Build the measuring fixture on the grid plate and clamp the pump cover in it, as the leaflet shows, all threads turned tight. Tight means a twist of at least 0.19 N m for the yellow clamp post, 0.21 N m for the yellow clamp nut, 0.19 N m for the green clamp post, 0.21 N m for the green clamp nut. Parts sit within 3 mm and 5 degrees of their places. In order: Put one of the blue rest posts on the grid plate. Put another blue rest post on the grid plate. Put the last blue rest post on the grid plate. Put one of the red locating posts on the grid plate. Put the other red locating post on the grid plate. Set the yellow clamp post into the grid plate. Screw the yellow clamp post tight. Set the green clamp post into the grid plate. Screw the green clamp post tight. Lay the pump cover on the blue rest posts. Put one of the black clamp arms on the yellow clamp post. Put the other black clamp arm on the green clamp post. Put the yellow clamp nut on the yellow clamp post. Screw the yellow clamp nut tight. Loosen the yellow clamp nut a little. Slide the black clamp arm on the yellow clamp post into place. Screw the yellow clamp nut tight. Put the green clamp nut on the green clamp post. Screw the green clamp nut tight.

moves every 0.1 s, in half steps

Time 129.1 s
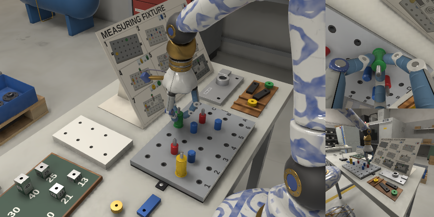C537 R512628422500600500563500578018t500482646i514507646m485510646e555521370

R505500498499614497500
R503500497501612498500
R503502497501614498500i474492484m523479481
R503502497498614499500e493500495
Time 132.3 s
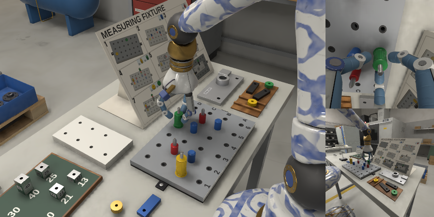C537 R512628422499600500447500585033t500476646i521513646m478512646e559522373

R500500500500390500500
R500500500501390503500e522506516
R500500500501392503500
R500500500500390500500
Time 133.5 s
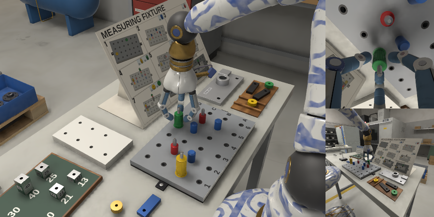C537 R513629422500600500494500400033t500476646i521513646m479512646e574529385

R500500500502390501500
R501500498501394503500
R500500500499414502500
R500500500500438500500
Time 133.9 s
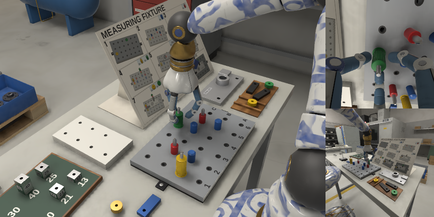C537 R513628422500600500559500420033t500476646i521513646m478512646e581535391

R498500499500466500500
hold
hold
hold
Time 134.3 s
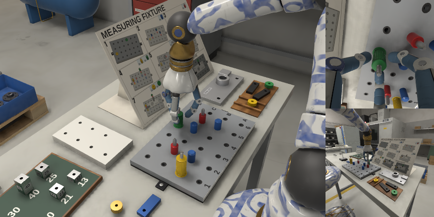C537 R512629422500600500567500426033t500476646i521513646m478512646e582536393

R500500500500504500500t500504500i497498500m504498500
R500500500500510500500
R500500500500520500500t500504500m504498500
R500500500500534500500t500504500i497498500m504498500e495492492
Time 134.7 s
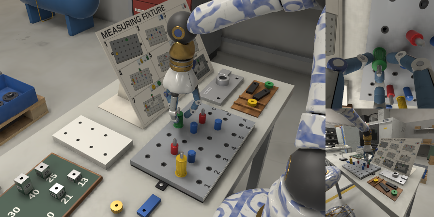C537 R512629422500600500558500419025t500480646i518511646m482510646e581535392

R502500501501554498500t500504500m504498500
R500500500501574498500t500499500i497498501m500501500
R500498500498592499500i497498501
R500498500498606499500i496498501m499500500
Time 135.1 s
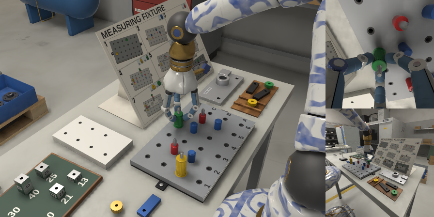C537 R513629422500600500504500400024t500479647i516509647m482511647e577531387

R500500500499612497500t500504499i495497498m505496498
R500500500499614497500t500513495i486492491m516490492e471480474
R499500502501612498500t500520491i477487484m524485485
R499500502501612498500t500520489i474487481m526484482
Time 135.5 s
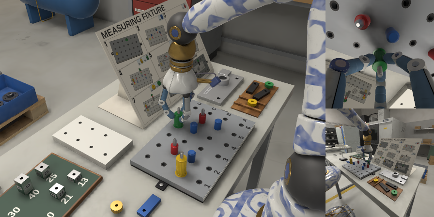C537 R513629421500600500429500430019t500483646i515507646m485511646e570527382

R500498500498614499500i474487482m525483482
R500498500498614499500i474488482m524482483
R499498502499614497500t500518490i474489482
R501498503499614497500m523481483e481492487
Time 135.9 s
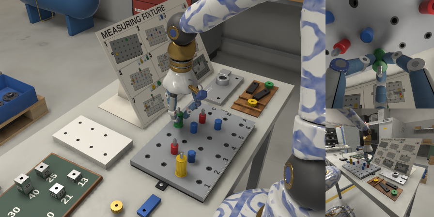C537 R512629421500600500400500506018t500483645i515506646m486511646e564524377

R501500503499612497500
R501500503499612497500
R501498503501612498500i473490482
R504500501500614500500
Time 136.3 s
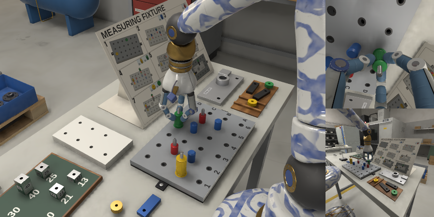C537 R512629421500600500437500578018t500483645i515506646m486511646e560522374

R504500501500614500500e489498490
R504500501499612497500
R504500501499614497500i472491483m522481483
R504500501498614499500
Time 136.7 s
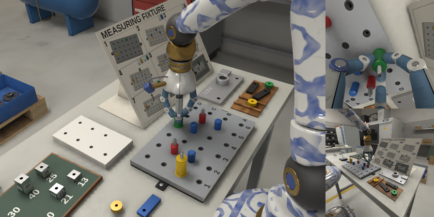C537 R512629421500600500515500599018t500483646i515506646m486511646e557522371

R504500501498612499500
R504500501499612497500
R504500500499614497500i473492483e492498493
R504500500501614498500
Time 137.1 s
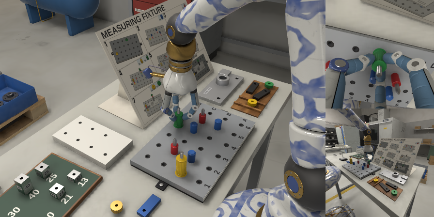C537 R512629422500600500583500555018t500482646i515506646m486510646e554522369

R504500500501612498500
R503500499499612497500
R503500499498612499500
R503500499501610498500t501520489i474493484m523482483
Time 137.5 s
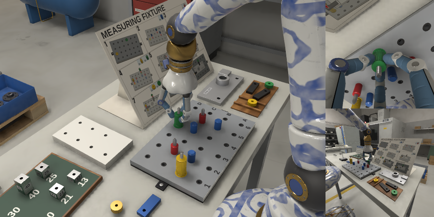C537 R512629422500600500597500476018t500482646i514507646m485509646e551521368

R503500499501590498500
R503500499500564500500e500500500
R503500499500534500500
hold
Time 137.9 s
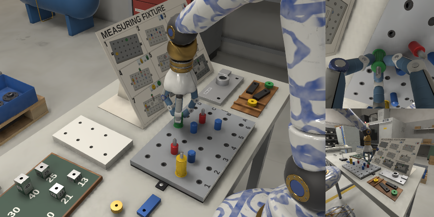C537 R513629422500600500580500440018t500483645i512509645m483507646e551521367

Ri478490486m527486483
hold
Rt500515493i483492490m521489488
R501500498500494500500t500505498i494497497m508496497
R501500498500488500500t500499500i500501500m499500500
R499500497500470500500t500499500i501501500
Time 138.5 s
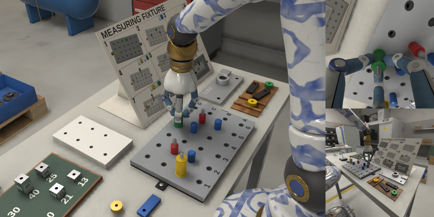C537 R513629422500600500582501443021t500481646i513509646m482508646e551521367

R499500497500450500500t500499500i501501500m499501500
R500500500500424500500t500498500i501501500m498502500
R500500500500402500500t500497499i502501499m497502500
R500500500500392500500i503501499
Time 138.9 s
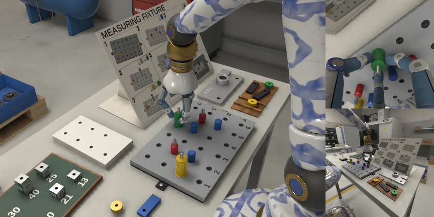C537 R512629422500600500600500492026t500478646i515511646m480509646e552521368

R500500500500392500500i502500500
R500500500499392502500t500500501i504501501m500501500
R500498500499390502500t500499501i504501501m500502500
R500498500501390503500
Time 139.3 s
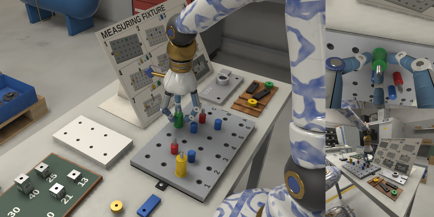C537 R512629421500600500582500558029t500477646i518511646m479510646e554521369

R500500500501390503500e517502511
R500500500500390500500i502500500m500501500
R500500500500392500500i501500500
R500498500499392502500t500499500
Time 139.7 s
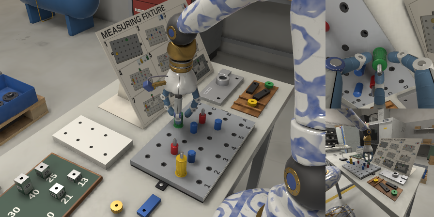C537 R512629422500600500505500600032t500476646i521512646m479512646e557522371

R500500500499390502500
R500500500499392502500
R500500500502390501500e520504514
R500498500502390501500
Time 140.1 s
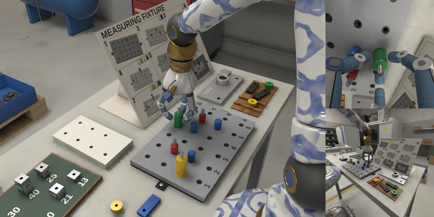C537 R512629421500600500431500572033t500475646i521512646m479512646e560523374

R500498500501392503500
R500500500499392502500
R500500500500390500500
R500500500502392501500
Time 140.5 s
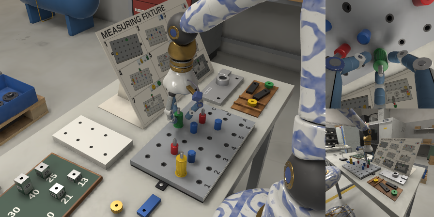C537 R513629422500600500400500500033t500475646i521512646m479512646e564524377

R500500500501392503500e527510520
R500498500501390503500
R500500500502390501500
R500500500502390501500
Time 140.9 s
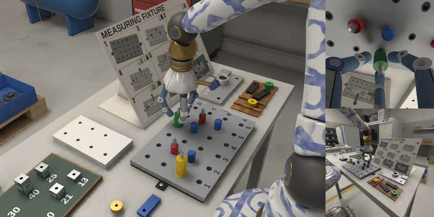C537 R512629422500600500430500428033t500475646i521512646m479512646e569526381

R500500500500392500500e532520529
R500498500499392502500
R500500500501392503500
R501500498501390503500
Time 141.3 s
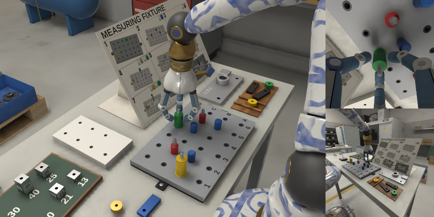C537 R512629422500600500492500400033t500475646i521512646m479512646e576530387

R501500498502394501500
R500500500502414501500
R500500500500438500500
R500500500500466500500
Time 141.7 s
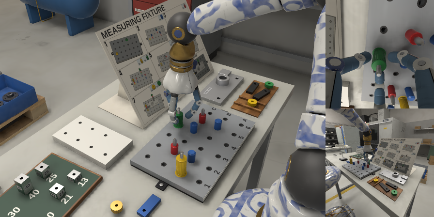C537 R513629422500600500558500419033t500475646i521512646m479512646e581535392

hold
hold
R500500500500504500500t500502500i498499500m502499500
R500500500500510500500t500504500i496498500m504498500
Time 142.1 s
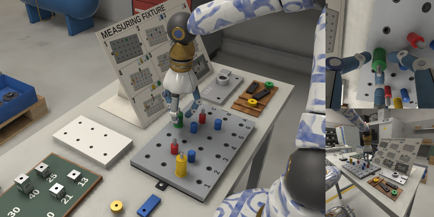C537 R512629422500600500565500424032t500476646i521512646m479512646e581536392

R500500500500520500500m504498500
R500500500500534500500t500504500i496498500m504498500
R500500500498554499500t500504500i496498500m504498500
R500498500498574499500t500504500i496498500m504497500e483482483
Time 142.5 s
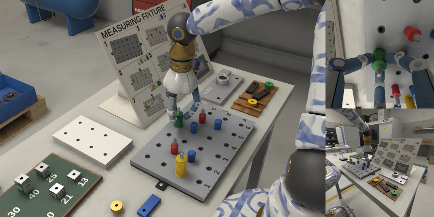C537 R513629422500600500544500410023t500480646i516510646m483510647e579533390

R500498500501592498500t500499500i496497500m500499500
R500500500501602498500t500504498i495497497m505496497
R500500500498606499500t500512494i485492491m516490490
R499500502498608499500t500520490i477488484m524485484
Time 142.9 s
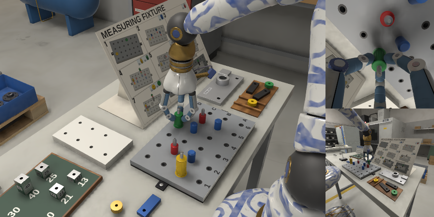C537 R513629421500600500474500403020t500481646i515508646m484510646e573528384

R499500502499610497500t500521489i475487483m526483482
R500498500499608497500i475487483e476488478
R500498500500608500500t500519490
R502498501501608498500m524483483
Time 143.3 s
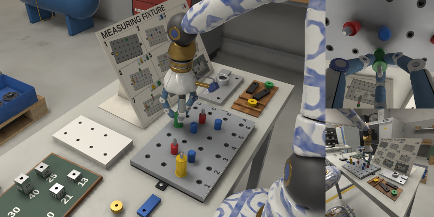C537 R512629421500600500418500443018t500483646i514508646m485510646e567525379

R501498503499608497500
R501500503498608499500
R501500503498610499500
R501500503499608497500e484496490
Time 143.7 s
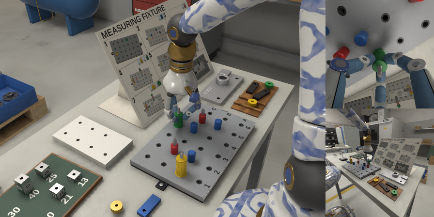C537 R512629421500600500404500529018t500483646i515508646m486510646e562523375

R501500503499608497500i474488483m524482483
R504500501499608497500
R504500501501610498500
R504500501500606500500
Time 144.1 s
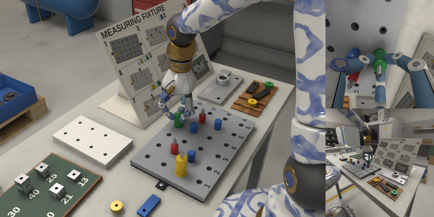C537 R512629421500600500454500589018t500483646i515508646m486510646e558522373

R504500501498586499500
R504500501498566499500
R504500501499556497500
R504500500501554498500i473489482m523482483e498500499
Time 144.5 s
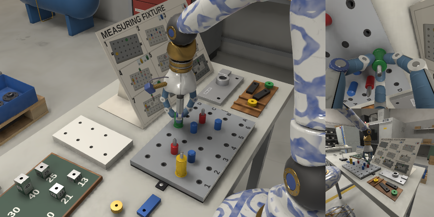C537 R512629422500600500506500600018t500482646i515507646m486510646e556522371

R504500500500554500500
R504500501500554500500
R502500501499554497500i471493483m520480484
R502500501499554497500
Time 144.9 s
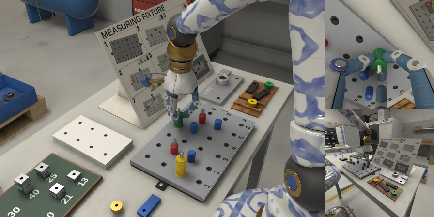C537 R512629422500600500544500590018t500483646i516504646m488512646e555522370

R502500501500554500500i470495482m518477484
R503500499500552500500
R503500499500540500500i469497482m517475484
R502500501500528500500
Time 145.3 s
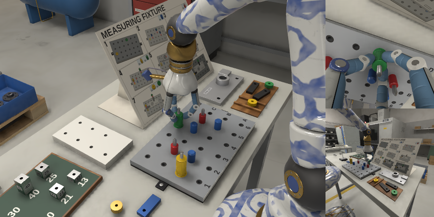C537 R512629421500600500572500569018t500483646i517503645m490513645e554521369

R502500501500522500500t501520489i468499482m515473483
R502500501501520498500
R502500501501518498500t501520489i467501482m515471483
R502500501500518500500
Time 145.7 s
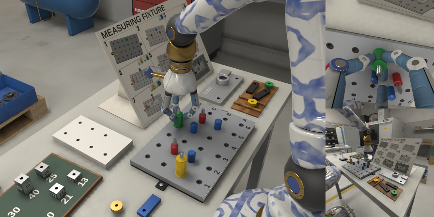C537 R512629421500600500581500559018t500482646i517503645m490513645e553521369

R500500500500498500500t501520489i467502483m514470483
hold
Rt501520489i467502482m513469482
Rt501520489
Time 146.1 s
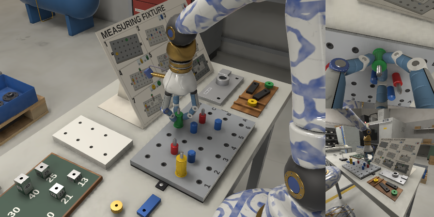C537 R512629422500600500580500560018t500482646i515505646m489512645e553521369

Rt501520489i468502483
Rt501515493i476497488m514479488
Rt500504498i493500497m505495497
Rt500499500i501500500m501502500
Rt500499500m500502500
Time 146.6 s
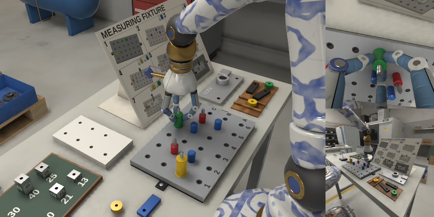C537 R512629421500600500580500560022t500480646i518506646m487513646e553521369

Rt500498500i501501500m499502500
R500500500500500500500t500498500m499501500
Rt500494500i505505500m493503500
Rt500488500i511510500m487504500
Rt500485500i513511500m484505500
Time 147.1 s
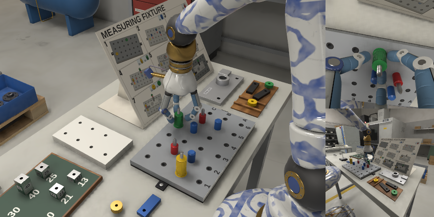C537 R512629421500600500580500560040t500471646i525512646m478516646e553521369

hold
Rm493502500
hold
hold
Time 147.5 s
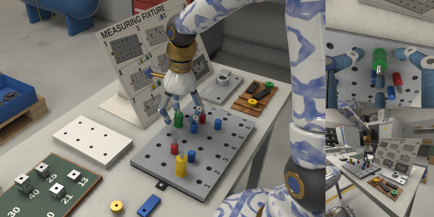C537 R512629421500600500580500560057t500463646i532518646m470519646e553521369

R500498500m498500500
R500492500
R500472500
R503454503
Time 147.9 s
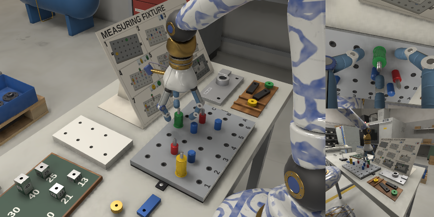C537 R512625422500600501580500560058t500463646i532518646m468519646e554521368

R513446517500498500500
R527450538500494500500
R545468568500488500500
R562482591500482500500
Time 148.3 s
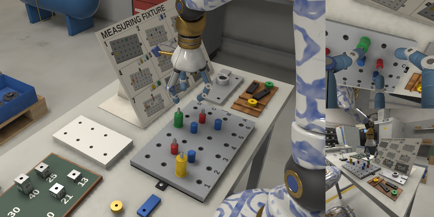C537 R520616432500600501576500565058t500463646i532518646m468519646e556520367

R571494601500476500500
R573500602500474500500
R573502602500472500500
R573502604502470501500e528540570
